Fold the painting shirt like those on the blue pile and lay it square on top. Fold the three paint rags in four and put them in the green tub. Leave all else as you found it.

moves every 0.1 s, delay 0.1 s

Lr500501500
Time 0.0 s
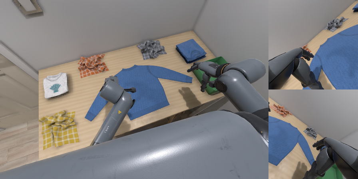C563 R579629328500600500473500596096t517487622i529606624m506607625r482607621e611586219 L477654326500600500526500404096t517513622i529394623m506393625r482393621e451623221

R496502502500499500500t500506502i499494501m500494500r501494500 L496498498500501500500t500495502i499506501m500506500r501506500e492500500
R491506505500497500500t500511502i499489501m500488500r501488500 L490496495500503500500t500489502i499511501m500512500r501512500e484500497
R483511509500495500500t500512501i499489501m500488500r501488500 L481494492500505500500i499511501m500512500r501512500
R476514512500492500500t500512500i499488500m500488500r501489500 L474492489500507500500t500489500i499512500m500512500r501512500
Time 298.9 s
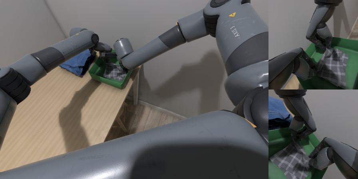C563 R482650365495599487496513599000t516536624i524550625m506553625r487547621e562550328 L460649375495599487426488434000t515460623i523454623m506449626r487452621e415574287

R497485495501500500500 L498486493
R497483494 L497484491501500500500
R496482492501500499500 L497482491
R496480491502500499500 L497480490501500500500
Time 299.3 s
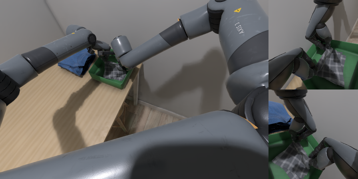C563 R481643362495599488496511599000t516536624i524550625m506553625r487547621e563547328 L459644373495599489426489433000t514460623i523454623m506449626r487452621e409572284

R495478491502500499500e500484500 L497479489502500499500
R494477490 L496478488
R494475488501500499500 L496476488501500499500
R495475488502500499500 L495475489
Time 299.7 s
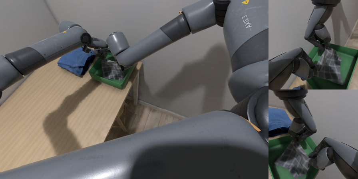C563 R479633358496600491497509600000t516536624i524550625m506553625r487547621e563541328 L457634368496600491426491433000t514460623i523454623m506449626r487452621e399567278

R495475488 L495474488501500499500
R494475487501500499500 L495475488
R493476486501500499500e497484498 L495476487501500500500
R493478485501500499500 L494477486502500499500e486488488
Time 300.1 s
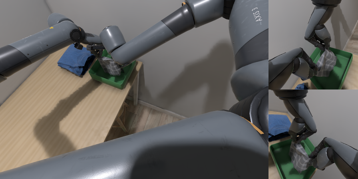C563 R477622353498600494497506600000t516536624i524550625m506553625r487547621e563535328 L455623363497600493426493433000t514460623i523454623m506449626r487452621e393563273

R493479484502500499500 L493479484
R492480483 L493480484501500499500
R492482481501500499500 L493482481501500499500
R491482479502500499500 L492481480502501499500
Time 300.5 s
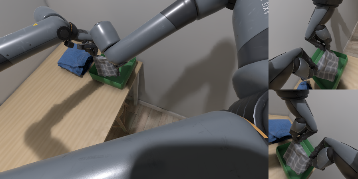C563 R474615347498600496496504600000t516536624i524550625m506553625r487547621e561531327 L453615357498600496426495432000t514460623i523454623m506449626r487452621e388559268

R490483478 L491482478
R489486477502500499500 L490485477501500499500
R489490476 L490491476501500499500
R489495475501500499500 L490496476501500499500
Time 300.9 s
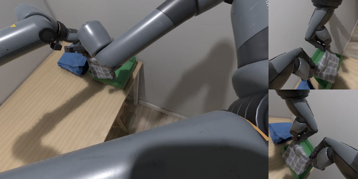C563 R470607337500600499496501600000t516536624i524550625m506554625r487547621e555527327 L448607346499600499426499433000t514460623i523454623m506449626r487452621e380554256

R488501473e480498500 L489501473
R487505471e478500500 L488504472500500500500
R489509475e479504500 L490508476
R492513482 L493512483
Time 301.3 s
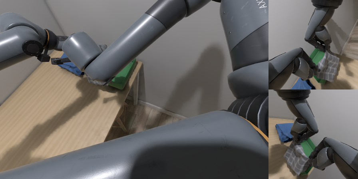C563 R466607326500600500496500600000t516536624i524550625m506554625r487547621e549527327 L444607336499600500426500433000t514460623i523454623m506449626r487452621e377551247

R498520493 L497520492
R501526502 L500525501
R503524508 L503524507499500500500
R505518511 L505518511499500500500
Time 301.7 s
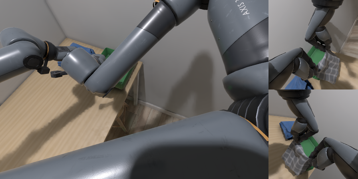C563 R464616323501600500496500600000t516536624i524550625m506554625r487547621e544533328 L442616333499600500426499433000t514460623i523454623m506449626r487452621e377554244

R509512518499500501500 L508513517499500501500
R511508524498500501500e517499501 L510509523499500501500
R513507528498500501500 L512508527498500501500e512510529
R513508527 L512509527498500501500e514507530
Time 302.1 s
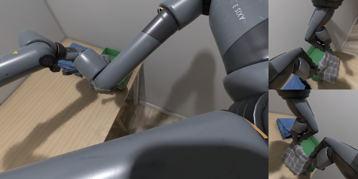C563 R467621331500600498496502600000t516536624i524550625m506554625r487547621e550534328 L446621341499600497426497433000t514460623i523454623m506449626r487452621e381560255

R512511525499500501500 L511510525499500501500e514510525
R510513523498499501500 L509513522499500501500e514510522
R510515521498500501500 L508515520499500501500e515511521
R509515519499500501500 L508515519499500501500
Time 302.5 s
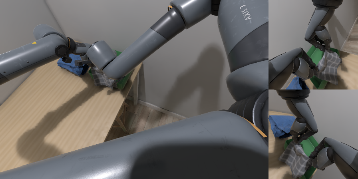C563 R472627341499600495496505600000t516536624i524550625m506554625r487547621e556536329 L450627351497600494426494433000t514460623i523454623m506449626r487452621e387564265

R508516516 L507516516
R506516514 L506516514
R505516511499500500500 L505516511
R504514509 L504515509
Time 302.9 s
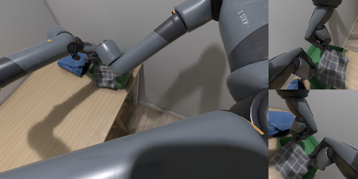C563 R474633347498600494496506600000t516536624i524550625m506554625r487547621e557539329 L453633357497600493426493433000t514460623i523454623m506449626r487452621e391567269

R504513507 L503514507
R503512506 L502512506
R502510505 L501510504
R501507503 L502507503
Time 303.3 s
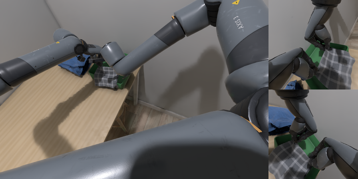C563 R476639351498600493496507600000t516536624i524550625m506554625r487547621e558543329 L454639361497600493426493433000t514460623i523454623m506449626r487452621e395571272

R501503501501500500500
hold
hold
R500500500 L500500500
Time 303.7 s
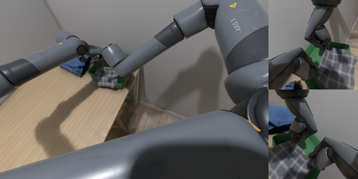C563 R476641352498600494496506600000t516536624i524550625m506554625r487547621e558544329 L455641362497600494426493433000t514460623i523454623m506449626r487452621e396572273

L500501500
R500502500 L500503500
R500505500 L500505500
R500508501e497502501 L500507501
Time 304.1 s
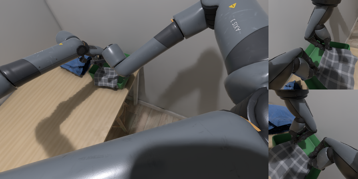C563 R476641352498600494496506600000t516536624i524550625m506554625r487547621e558545329 L455642362497600494426493433000t514460623i523454623m506449626r487452621e396572273

R500510501 L501509501
R500511502 L501511501
R501513503 L500513502
R502513503500500501500 L501513503
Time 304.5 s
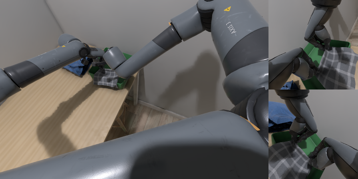C563 R476646353498600494496506600000t516536624i524550625m506554625r487547621e556548329 L455646362497600494426493433000t514460623i523454623m506449626r487452621e398574274

R502513503 L502513503
R502514503 L501513503
R501514503 L501514503
R501514504e495506500 L502514503
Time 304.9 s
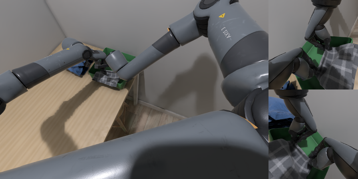C563 R477652354497600494496506600000t516536624i524550625m506554625r487547621e556551329 L455652364497600494426493433000t514460623i523454623m506449626r487452621e400576275

R502513505e496505500 L502514504e508503505
R503510506 L502511506
R504508507 L503507508
R505506509 L505506509
